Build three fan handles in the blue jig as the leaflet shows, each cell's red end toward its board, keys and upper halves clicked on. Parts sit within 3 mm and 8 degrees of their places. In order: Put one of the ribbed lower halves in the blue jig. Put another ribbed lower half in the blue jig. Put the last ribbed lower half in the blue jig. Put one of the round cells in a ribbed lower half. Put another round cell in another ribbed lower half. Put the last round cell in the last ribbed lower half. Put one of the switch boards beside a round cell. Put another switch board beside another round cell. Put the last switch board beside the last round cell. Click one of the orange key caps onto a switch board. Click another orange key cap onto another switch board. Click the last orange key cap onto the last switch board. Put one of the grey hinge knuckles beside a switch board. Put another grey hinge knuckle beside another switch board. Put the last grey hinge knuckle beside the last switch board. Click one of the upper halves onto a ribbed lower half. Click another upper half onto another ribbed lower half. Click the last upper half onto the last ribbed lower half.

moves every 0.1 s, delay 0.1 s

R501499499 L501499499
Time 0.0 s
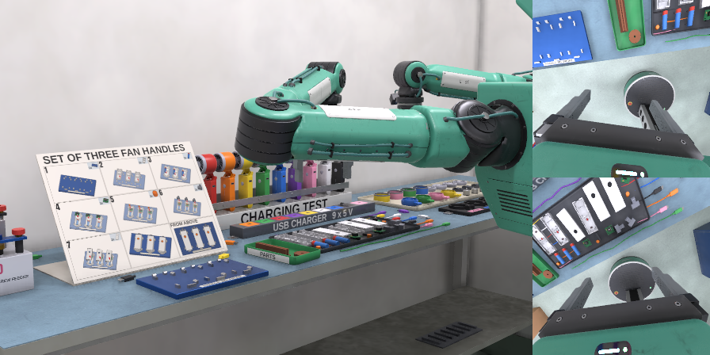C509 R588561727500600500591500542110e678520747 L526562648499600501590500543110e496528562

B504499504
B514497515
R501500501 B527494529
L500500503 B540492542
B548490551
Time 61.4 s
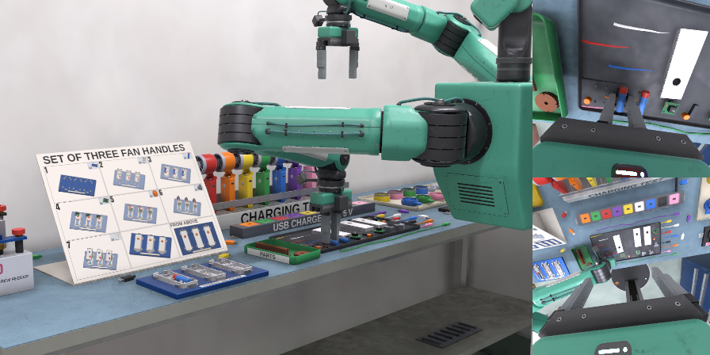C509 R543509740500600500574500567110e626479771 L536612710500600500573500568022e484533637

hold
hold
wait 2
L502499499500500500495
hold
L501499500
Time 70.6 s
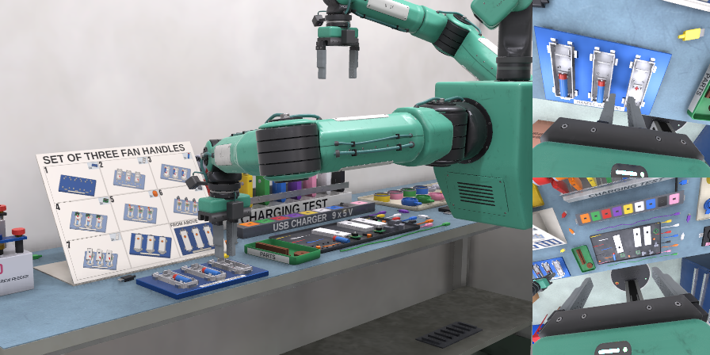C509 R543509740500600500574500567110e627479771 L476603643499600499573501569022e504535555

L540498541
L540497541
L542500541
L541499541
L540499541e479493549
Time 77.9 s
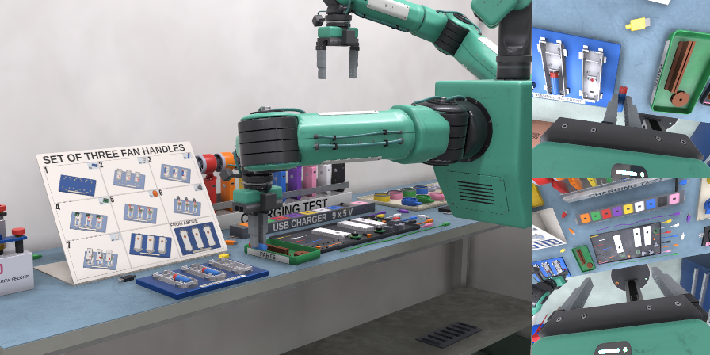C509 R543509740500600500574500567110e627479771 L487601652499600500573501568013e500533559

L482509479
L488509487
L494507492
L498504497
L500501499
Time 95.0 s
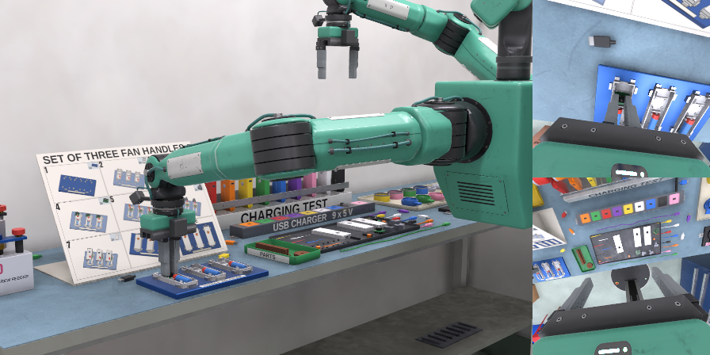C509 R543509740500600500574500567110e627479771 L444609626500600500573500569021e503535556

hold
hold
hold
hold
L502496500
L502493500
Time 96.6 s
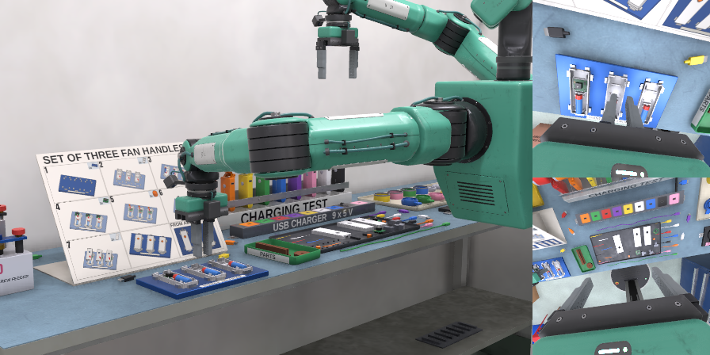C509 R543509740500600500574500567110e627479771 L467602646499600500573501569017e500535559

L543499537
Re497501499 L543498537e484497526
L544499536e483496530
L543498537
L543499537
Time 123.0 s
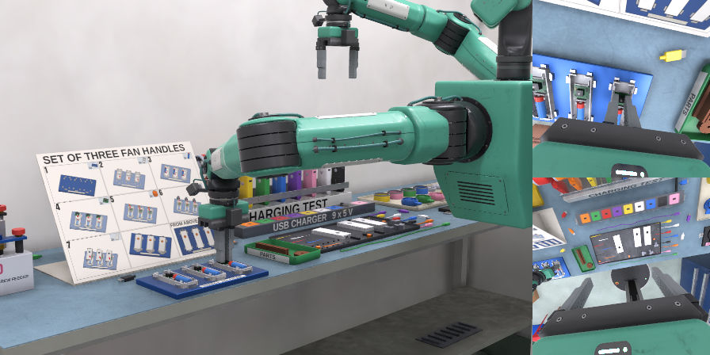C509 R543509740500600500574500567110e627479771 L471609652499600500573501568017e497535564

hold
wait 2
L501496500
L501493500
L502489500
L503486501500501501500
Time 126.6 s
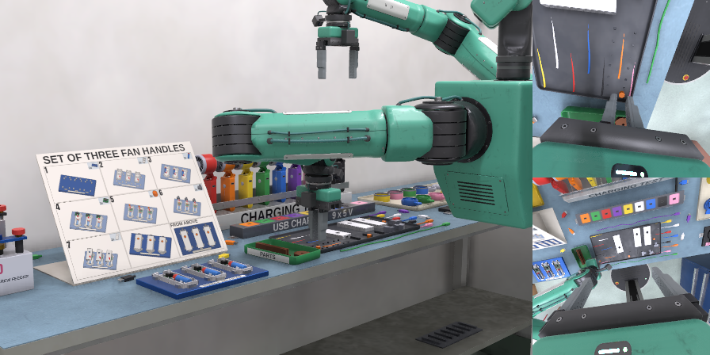C509 R543509740500600500574500567110e627478771 L527608697499600501568501427017e482537617

L502507499
L501507500
L501506500
L501504500
L501502500
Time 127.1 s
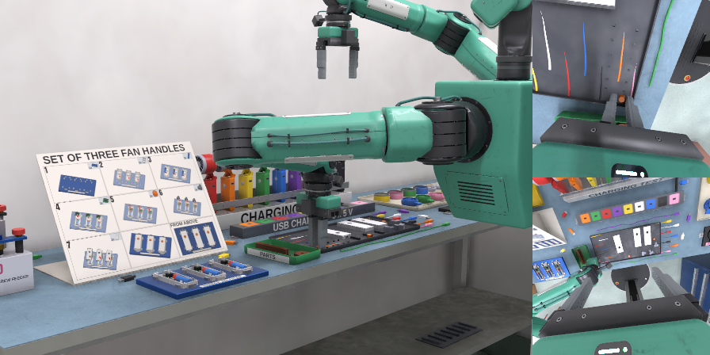C509 R543509740500600500574500567110e627478771 L527612697499600501568501427017e482539618

L501501500
hold
hold
hold
L502499500500500500483
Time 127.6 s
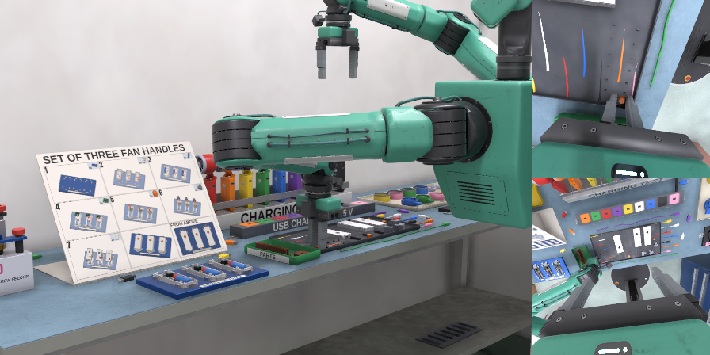C509 R543509740500600500574500567110e627478771 L527613697499600501568501427017e482539618

hold
hold
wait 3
L501495499
L501491499
L501486500
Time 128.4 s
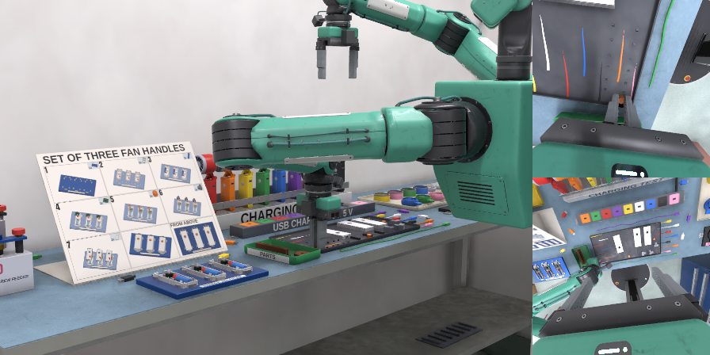C509 R543509740500600500574500567110e627478771 L527611696500600501568501427011e482538617

L500482500
L496480497500497500500e499487493
L491481491500494500500e500488486
L482486484500489500500
L473492477500484500500
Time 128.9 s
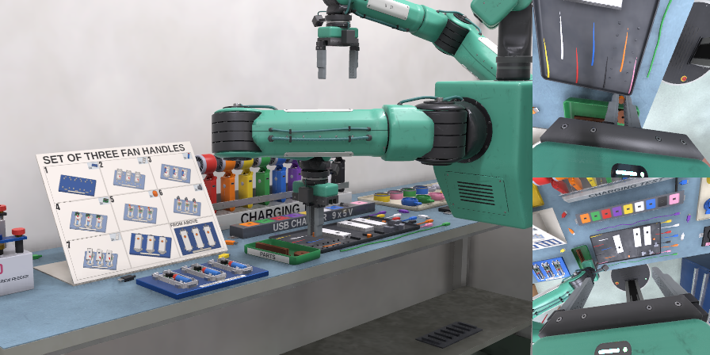C509 R543509740500600500574500567110e627478771 L521602692500600501576501435011e482533610

L466497471500480500500
L462498468500478500500
L460499466499477501500
L460499466499476501500
L460499467500476500500
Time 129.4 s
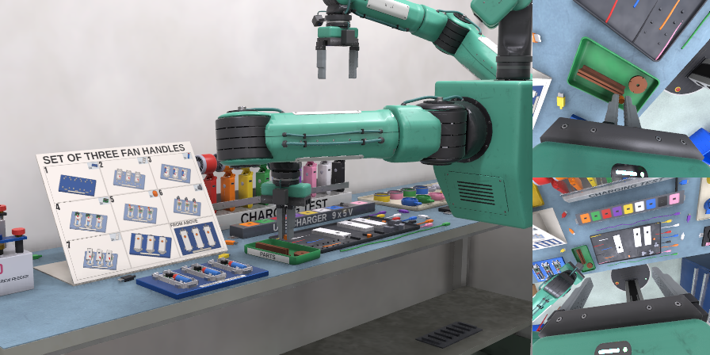C509 R543509740500600500574500567110e627478771 L500602674500600501596501472011e487534585

L460499466500476500500
L459499466500476501500
L459499466500477501500
L459499467500477500500
L460499467499476500500
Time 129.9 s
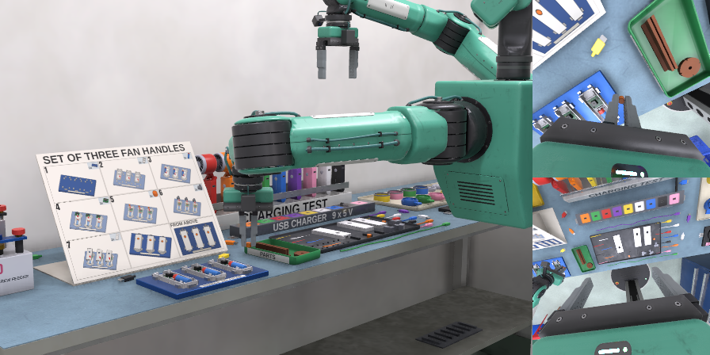C509 R543509740500600500574500567110e627478771 L480602657500600501599500511011e496535566

L460499466499476501500
L460499466500476501500
L460499466500477501500
L460499467500478501500
L462499469500480501500
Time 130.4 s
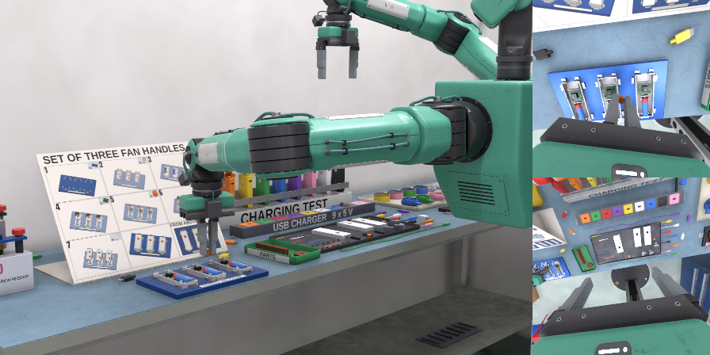C509 R543509740500600500574500567110e627478771 L459602638499600501585500552011e502535557

L466500471500483500500
L472502476500488500500
L479505482499492501500
L487506488499495501500
L493505493
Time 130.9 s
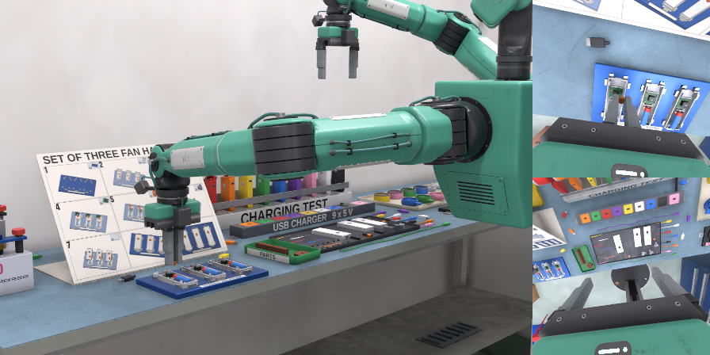C509 R543509740500600500574500567110e627478771 L444605626499600500572501569011e504535555

L497503497
hold
hold
hold
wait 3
L502501500
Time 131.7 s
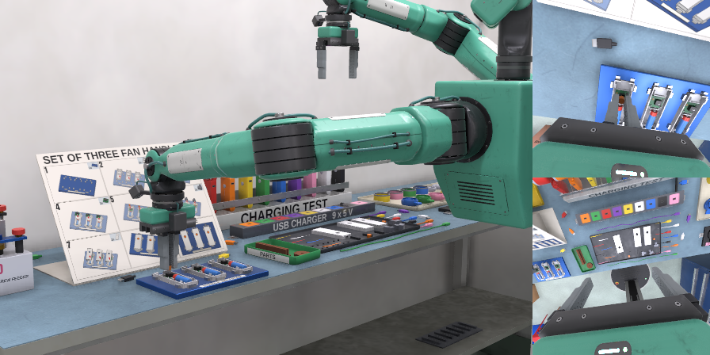C509 R543509740500600500574500567110e627478771 L444606626499600500572501569011e503535555

L502502500
L502503499
L502502500
L501503500500499500500
L501504500
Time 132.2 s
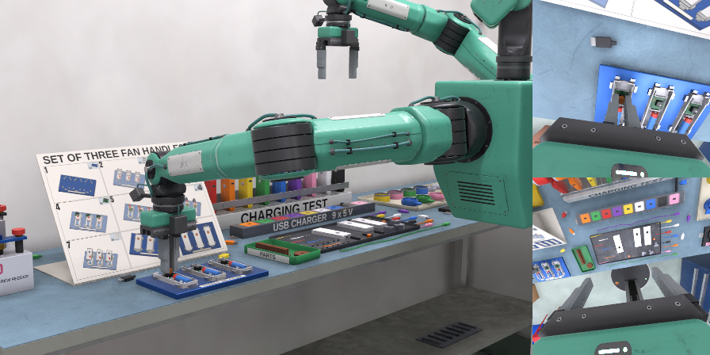C509 R543509740500600500574500567110e627478771 L444607626499600500572501570011e503535555

L501505500
hold
L501505500
hold
L501503499
L502502499
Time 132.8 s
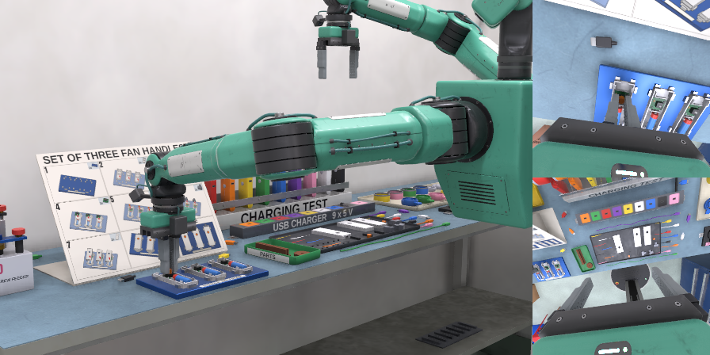C509 R543509740500600500574500567110e627479771 L444607626499600500572501570011e503535556

L502500499
L502499500
hold
hold
L501499500500500500510
L501499499500500500507
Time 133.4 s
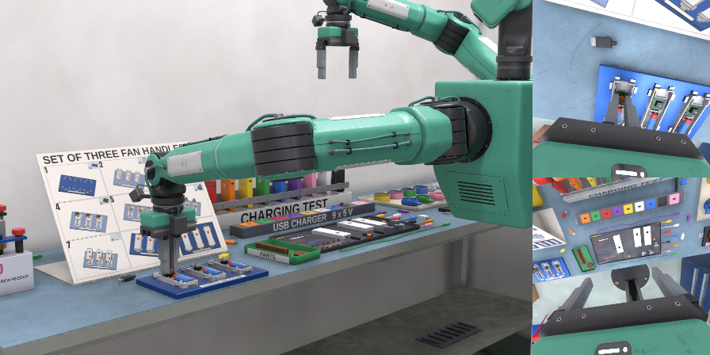C509 R543509740500600500574500567110e627478771 L444607626499600500572501570011e503535556

hold
hold
hold
hold
L501496500
L501492500
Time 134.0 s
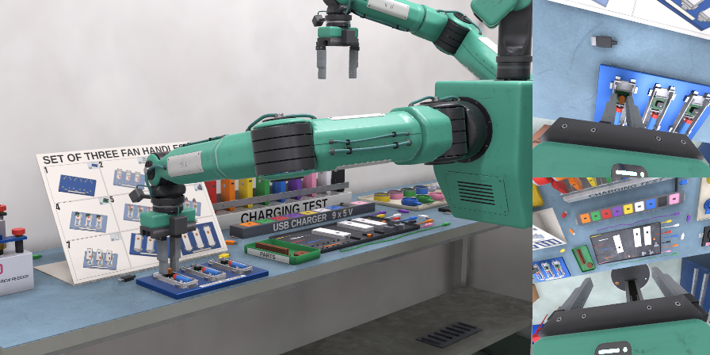C509 R543509740500600500574500567110e627478771 L444607626499600500572501570018e503535555

L502488501
L503486502
L506486505
L511488510
L520493519
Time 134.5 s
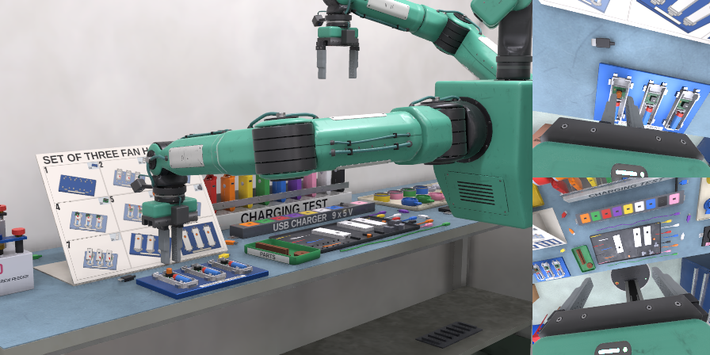C509 R543509740500600500574500567110e627478771 L446601628499600500572501570018e504534555

L528496527500501500500
L534498535
L538499539
L541499540
L541499540
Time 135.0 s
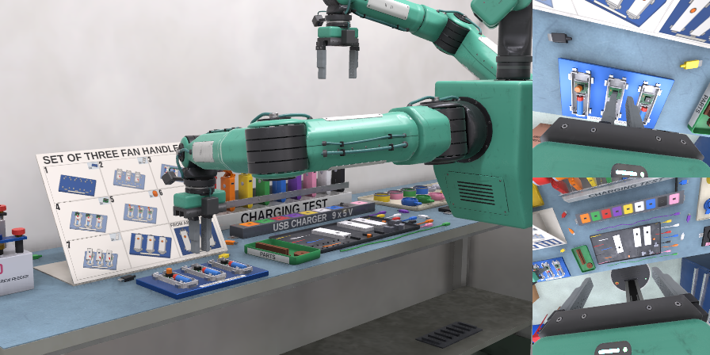C509 R543509740500600500574500567110e627478771 L463601646499600500572501569018e499535561

L541499540e484501526
L541499541e483501530
L541498541e483502533
L541499540e483502537
L540499540
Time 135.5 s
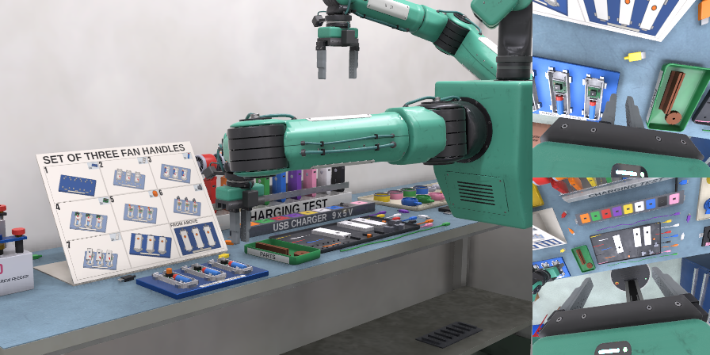C509 R543509740500600500574500567110e627479771 L484601669499600500572501569018e491536576

L540498540
L541499540
L541499541
L541499541500501499500
L541499540e493502555
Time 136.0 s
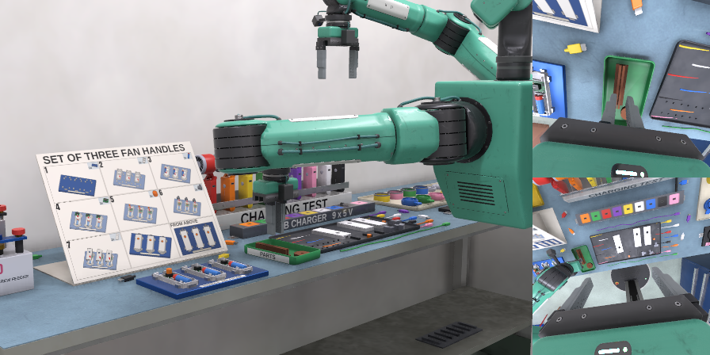C509 R543509740500600500574500567110e627478771 L504601691499600500573500569018e483539601

L540499540
L540499540
L541499540
L541499541e506503558
L540499541e510500559
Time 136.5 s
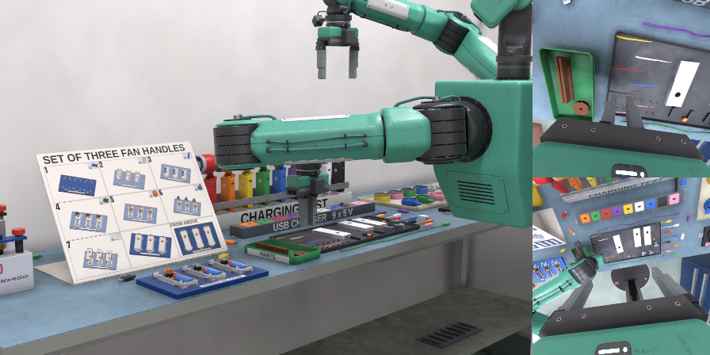C509 R543509740500600500574500567110e627478771 L525601713500600500573500568018e483540631

L540499540
L541499540
L541498541
L540499540
L540499540
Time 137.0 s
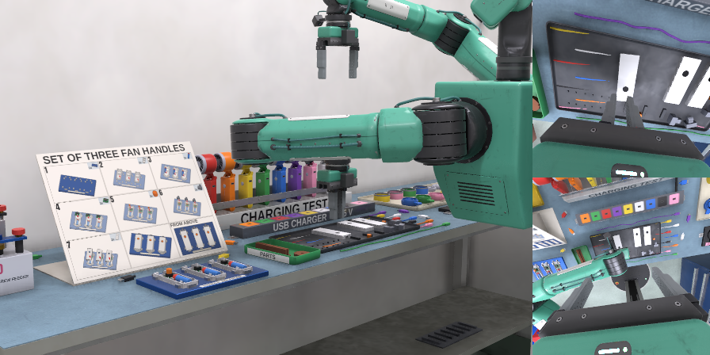C509 R543509740500600500574500567110e627478771 L546601735500600500573500568018e492542660

L540499540501500501500e529500549
L540499541e531499546
L540499540e534501544
L540500539e536504541
L537503537e536502537
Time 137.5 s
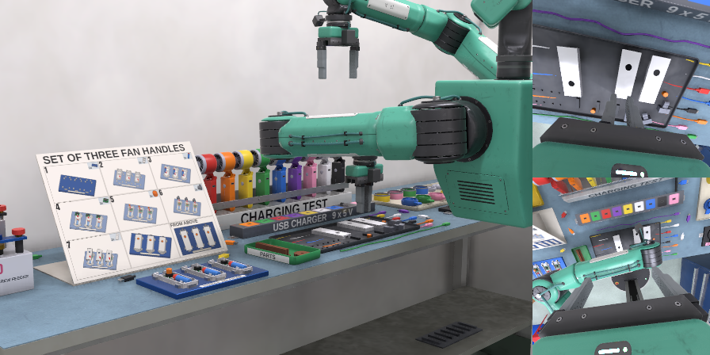C509 R543509740500600500574500567110e627478771 L567601757499600500573501568018e509542685

L533506534501501500500
L527509528
L521510521
L514510513
L508508507
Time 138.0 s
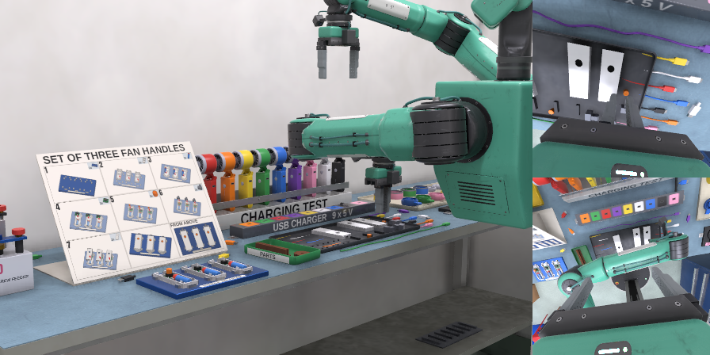C509 R543509740500600500574500567110e627478771 L580606772499600500573500568018e524545698

L503504503
L501501500
L500500499
hold
hold
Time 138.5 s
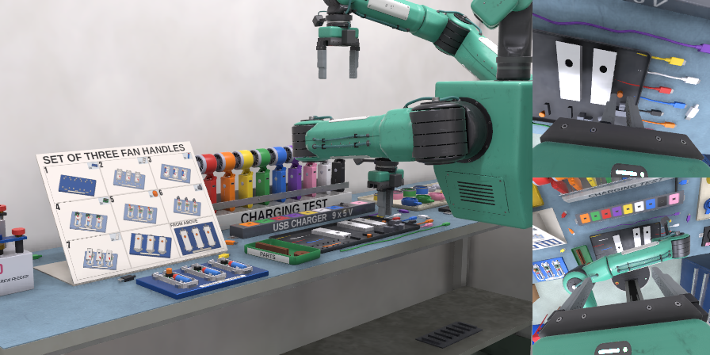C509 R543509740500600500574500567110e627478771 L580607773499600501573500568018e525546699

hold
hold
hold
L499499498
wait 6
L500503499
L500507499
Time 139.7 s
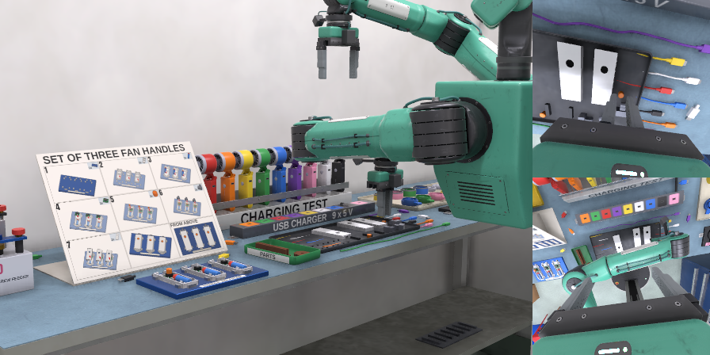C509 R543509740500600500574500567110e627478771 L580607772499600501573500568018e524546698

L500508499
L500507499
L500507499
L500506499
L500504499
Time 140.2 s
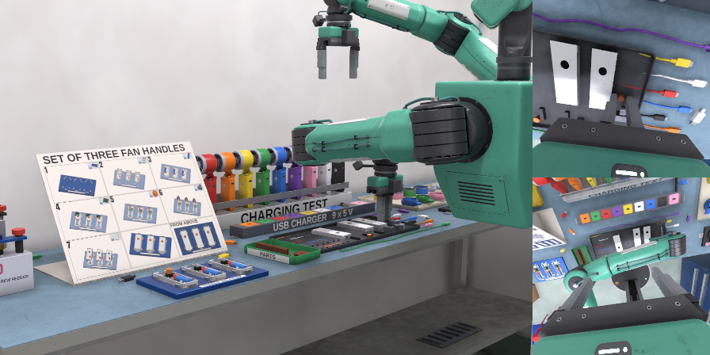C509 R543509740500600500574500567110e627478771 L580612772499600501573500568018e525549698

L501502499
L501501499
hold
hold
hold
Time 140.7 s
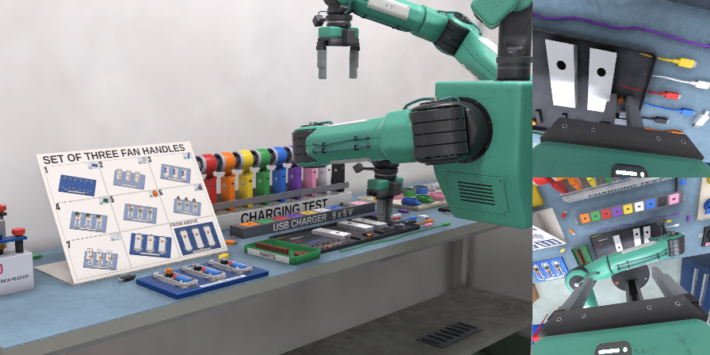C509 R543509740500600500574500567110e627478771 L580613772499600501573500568018e525549698

L500499499500500500482
hold
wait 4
L500495499
L500490499
L500484499
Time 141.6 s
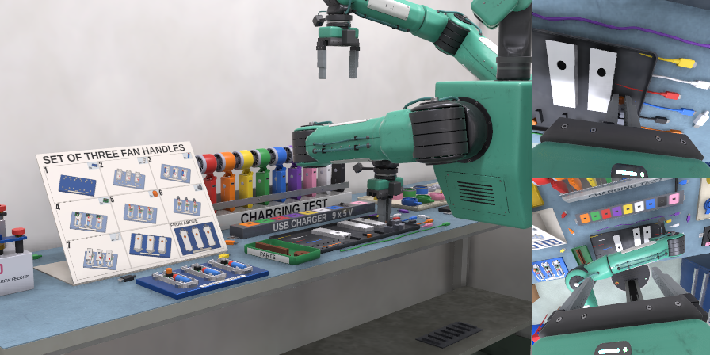C509 R543509740500600500574500567110e627478771 L580611772499600501573500568011e525548698

L499480498e497489499
L496478494e493486497
L491479489
L483484480
L474489472
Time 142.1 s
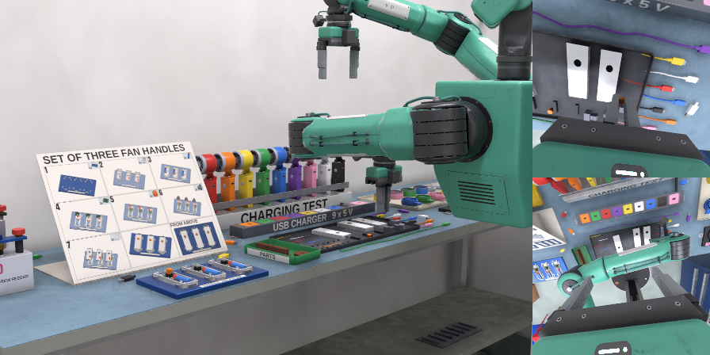C509 R543509740500600500574500567110e627478771 L576601768499600501573500568011e519542695

L468495465
L465498461e465499466
L463499460e465497462
L463499460
L463500459
